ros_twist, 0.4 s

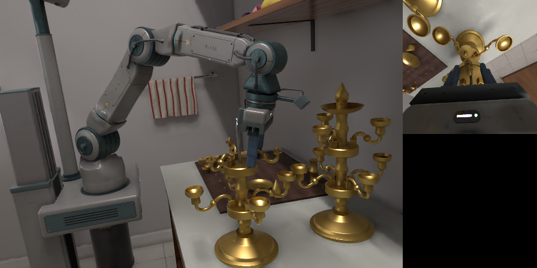R 452 -416 244, -14 9 -99, -56 -83 0, 48. Base. Camera 209 -1083 479, 18 96 -23, 97 -21 -10

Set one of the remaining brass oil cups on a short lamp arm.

twist: {linear: {x: 0.001, y: -0.001, z: 0.010}, angular: {x: 0.00, y: 0.00, z: 0.00}}
gripper: {position: 0.061}
cmd_vel: {linear: {x: 0.000, y: 0.000}, angular: {z: 0.000}}
